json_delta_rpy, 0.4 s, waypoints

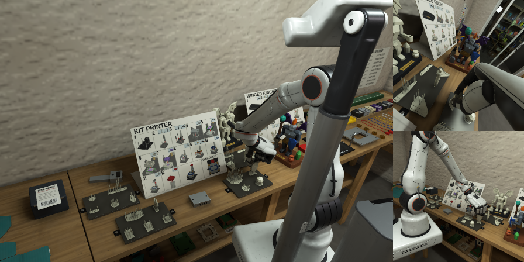R 534 -43 76, 18 0 -98, 30 -95 5, 0, tips 21 51 176, 23 80 179, 9 62 94, -14 58 83, -30 58 75. Base. Camera -433 507 853, 83 -22 -51, -22 -97 6

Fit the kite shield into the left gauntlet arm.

{"arm": {"position": {"x": 0.2, "y": -0.4, "z": 49.4}, "rotation": {"roll": 0.1, "pitch": 0.0, "yaw": 0.1}, "thumb": {"thumb_x": 1.0, "thumb_y": 7.5, "thumb_z": -2.0}, "index": {"index_x": 1.0, "index_y": -8.0, "index_z": -3.0}, "middle": {"middle_x": 0.0, "middle_y": 0.5, "middle_z": -4.0}, "ring": {"ring_x": -0.2, "ring_y": 2.3, "ring_z": -3.1}, "little": {"little_x": -0.2, "little_y": 1.4, "little_z": -3.0}}, "base": {"forward": 0.1, "left": -0.3, "turn_left": 0.0}}
